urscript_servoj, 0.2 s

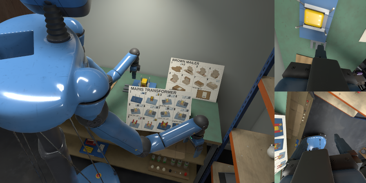R joints 3 27 81 0 -108 -3, 591 -242 981, 0 0 -100, 0 -100 0, 94. L joints 30 27 85 0 -110 -64, 522 473 998, 2 1 -100, -55 -84 -2, 0. Torso joints 784. Base. Camera 34 -693 1936, 31 69 -65, 93 -38 4
servoj([0.0510, 0.4706, 1.4169, -0.0003, -1.8880, -0.0511]) # right
rq_move(0) # right
servoj([0.5282, 0.4678, 1.4753, -0.0034, -1.9210, -1.1117]) # left
rq_move(255) # left
set_torso([0.784])
set_base([0.000, 0.000, 0.0000])

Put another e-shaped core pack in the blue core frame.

servoj([0.5835, 0.4309, 1.4301, 0.0022, -1.8472, -1.1554]) # left
rq_move(152) # left
set_base([0.000, 0.000, 0.0001])
